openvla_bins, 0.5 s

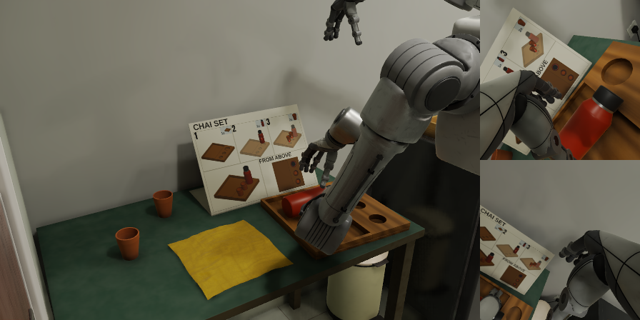R 292 -348 1207, 2 92 40, -45 -35 82, 104, tips 9 -10 133, 25 112 135, 7 113 135, -11 113 131. L 240 50 1314, -22 92 33, 26 38 -89, 100, tips 9 7 134, 25 -109 136, 7 -109 135, -11 -109 132. Base. Camera 722, -2 -91 -40

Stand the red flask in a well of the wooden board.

128 128 128 128 128 128 255 128 128 128 128 128 128 128 128 128 128 128 128 132 131 143 125 96 124 244 128 128 128 128 128 128 128 128 128 128 128 128 128 128 128
